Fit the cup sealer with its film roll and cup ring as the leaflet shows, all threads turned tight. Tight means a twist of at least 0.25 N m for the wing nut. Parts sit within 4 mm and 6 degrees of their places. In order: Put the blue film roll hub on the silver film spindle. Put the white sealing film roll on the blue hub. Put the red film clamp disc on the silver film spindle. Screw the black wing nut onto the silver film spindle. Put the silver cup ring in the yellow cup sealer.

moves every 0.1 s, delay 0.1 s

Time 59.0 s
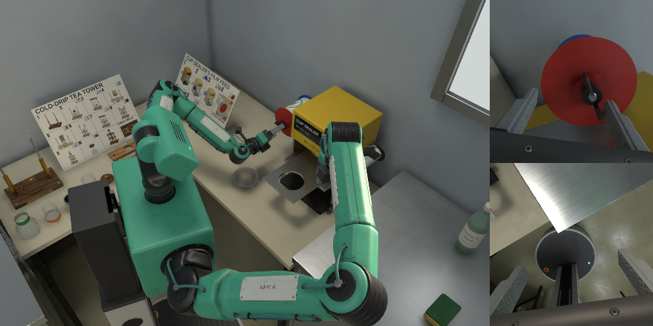C546 R555726434499600500536500407110e546685342 L534805590576500565533414461080e420756588

L493521507
L488516513
L483508517
L483497518
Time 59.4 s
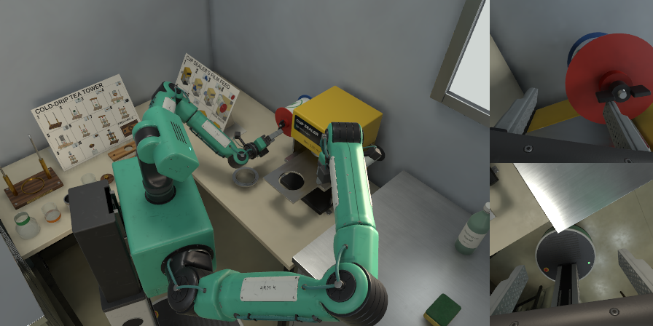C546 R555726434499600500536500407110e546685342 L531812595576499565533415460080e418757588

L486486515
L490478510
L497474501
L504475494
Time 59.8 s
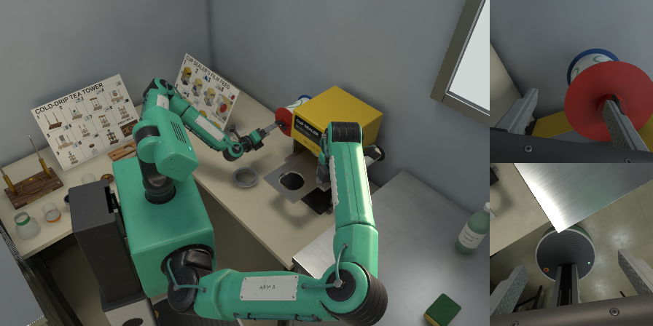C546 R555726434499600500536500407110e546685342 L527805599576500565534415460079e411752588

L511481486
L515488482
L516500480
L514511482e525509501
